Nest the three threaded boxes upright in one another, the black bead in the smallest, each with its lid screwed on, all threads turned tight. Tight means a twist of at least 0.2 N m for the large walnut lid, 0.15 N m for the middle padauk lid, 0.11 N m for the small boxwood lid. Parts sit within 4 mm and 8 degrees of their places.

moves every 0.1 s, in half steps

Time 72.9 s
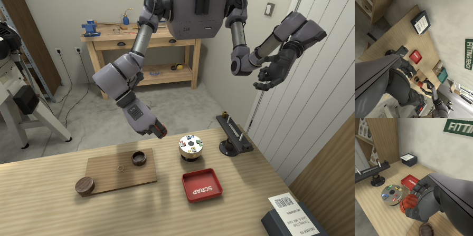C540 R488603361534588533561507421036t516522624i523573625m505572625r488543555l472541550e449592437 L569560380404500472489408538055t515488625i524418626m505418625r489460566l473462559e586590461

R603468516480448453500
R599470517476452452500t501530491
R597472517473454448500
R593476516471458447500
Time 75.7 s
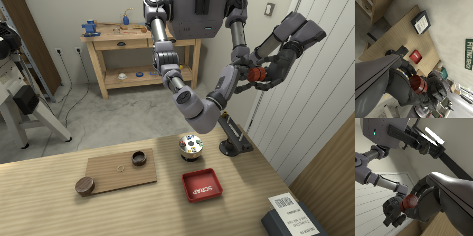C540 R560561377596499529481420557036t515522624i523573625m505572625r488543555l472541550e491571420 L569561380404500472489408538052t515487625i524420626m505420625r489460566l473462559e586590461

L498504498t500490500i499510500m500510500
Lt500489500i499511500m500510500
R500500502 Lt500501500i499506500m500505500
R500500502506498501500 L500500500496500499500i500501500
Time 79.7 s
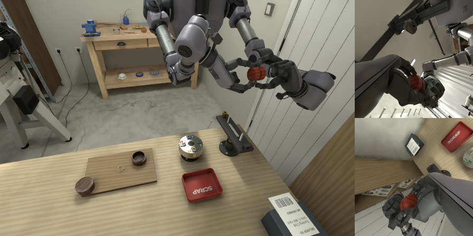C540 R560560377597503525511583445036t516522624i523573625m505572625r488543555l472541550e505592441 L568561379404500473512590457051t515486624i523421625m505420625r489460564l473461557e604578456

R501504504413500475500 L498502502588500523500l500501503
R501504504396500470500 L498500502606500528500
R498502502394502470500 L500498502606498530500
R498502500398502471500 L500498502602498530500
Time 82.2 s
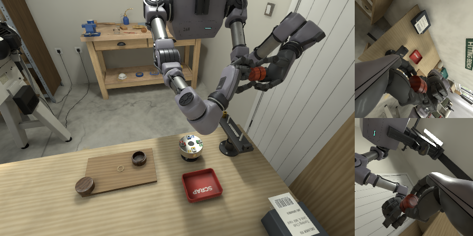C540 R561561377595498531480420557036t516522624i523573625m505572625r488543555l472541550e492567419 L568561379404500472489408538050t515486624i523421626m505421625r489460566l473462559e585590461

R500500498500498500500 L504498501t500494500i499506500m500506500
L502498500t500491500i499509500m500509500
L498500498t500489500m500510500
Rt501530491 Lt500501500i500501500m500505500
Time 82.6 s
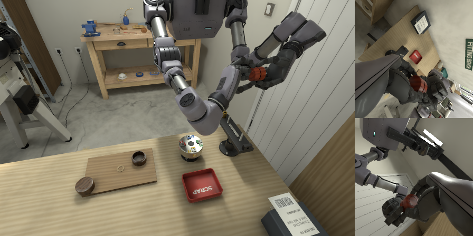C540 R560561377595498532479420557036t516522624i523573625m505572625r488543555l472541550e493565418 L569561379404500472489408538039t515482625i523428626m505428626r489460566l473462559e586590461

R500500500506500501500 L498500500496500501500t501489498i500506499m500504499r500500499
R502500500528500507500 L498500500472500493500t502477494i499511497m500508496r500500497l500500497
R500502500554500514500 L498500502446500486500t503466490i499516496m500513495
R499504504578500521500 L498502502424500479500t502469491m500513495r500500497
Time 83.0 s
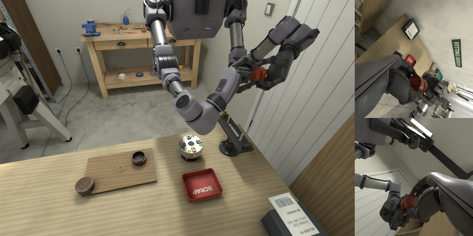C540 R560561377595497531486407534036t513522624i523573625m505573625r488543555l472541550e491576422 L569561379404500473483422560036t516479624i523428625m505429625r489460563l473462556e583594464

R498502502597500525500t505530491 L498500502405500474500t502469490i498519495m500515495r500500497l500500498
R498502502606502528500 L498500502394500472500l500500498
R498502502606502528500 L497500505394500472500r500500497l500500498
R500502502601502525500 L498500502399498475500
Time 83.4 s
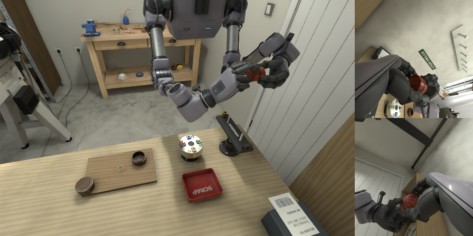C540 R560561378596497529508408462036t515522624i523573625m505572625r488543555l472541550e485600442 L568561380404501474474487596036t515479624i523427626m505428625r489460560l473462554e579604477

R500502502592504522500 L498498502408498478500r500499497l500499498
R500500502584504522500 L498500502414498479500
R500498500584502522500 L498500500416500478500
R502498498586502521500 L498500500414500479500r500499499l500499498
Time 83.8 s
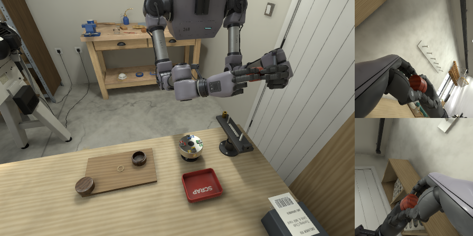C540 R560561378597496526521451416036t515521624i523572625m505572625r488543555l472541550e489609457 L568561380404501473477550583036t514479624i523428625m505429625r488459557l473461553e585608484

R502498498584504522500 L500502500416500480500
R502496500584502524500 L500502500414500479500
R502496500587502525500 L500502500412502477500t505470491r500499499
R502494498593500526500 L500500500407502476500
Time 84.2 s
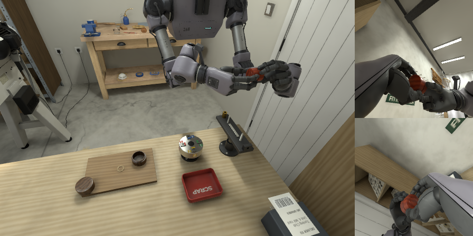C540 R560561378597498523523513403036t514521624i523572625m505572625r488543555l472541550e501607460 L568562380404500473490593537036t515479624i523428626m505429625r488457556l472460551e597603478

R504494497602500529500 L502500500399500473500
R502494498602500530500 L502500498397500474500
R502494498591500527500 L502500498407500474500
R500496498565500520500 L500502500435500480500
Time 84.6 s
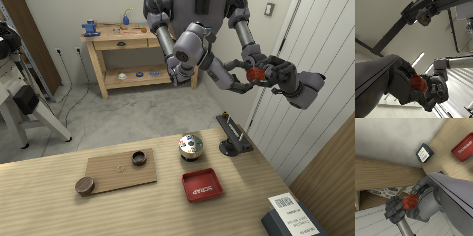C540 R560561378597502522513575435036t514522624i523572625m505573625r488543555l472541550e507597448 L568561380404499472508594468036t516479624i523427626m505429625r488457556l472460551e603587462

R500496500529500511500 L500502500471502489500
hold
hold
R500498498 Lt502471491i499518495m500514495l500499500
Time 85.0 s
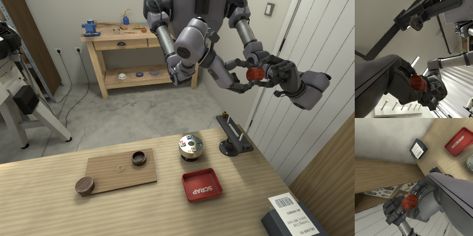C540 R560561378597503522511580440036t514522624i523572625m505573625r488543555l472541550e507594445 L568561380404499473510592462036t516479624i523427626m505429625r488457556l472460551e604582459

Lt501486497i499509498m500507498
Rt506530491 Lt501500500i500500501m500501500l500501500
Lt500501500i500499500m500499500l500501500
hold
